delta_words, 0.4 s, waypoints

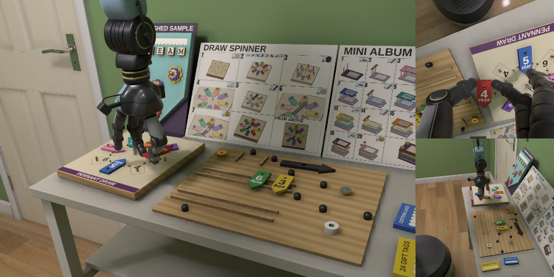R -179 403 871, -1 100 2, -63 -3 78, 30, tips 0 -29 175, 30 95 176, 0 24 178, -30 100 175. Camera 495, -3 40 92, 100 8 0

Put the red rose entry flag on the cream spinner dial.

R left 24 down 9 away 14 ccw 40 close 15t500504499i500500500m500493498r500499500
